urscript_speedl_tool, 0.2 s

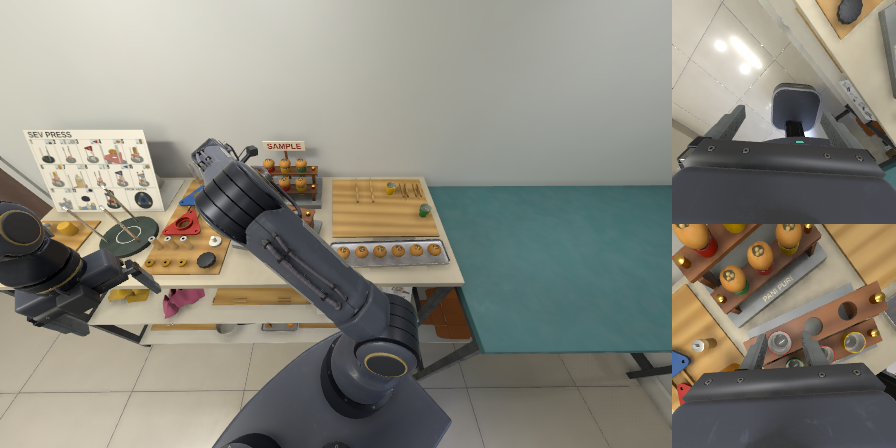R -251 538 561, 21 92 33, 84 0 -54, 49. L -405 438 163, 0 100 0, 75 0 66, 110. Base. Head -41 50. Camera 687, 0 77 64, 100 0 0

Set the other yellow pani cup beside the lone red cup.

speedl(in_tool([0.121, 0.178, 0.009, 0.06, -0.08, -0.16]), a=5) # right
rq_move(141) # right
speedl(in_tool([-0.001, 0.000, -0.001, 0.00, 0.00, 0.00]), a=5) # left
rq_move(0) # left
set_base([0.000, 0.000, 0.00])
set_head([0.00, 0.00])
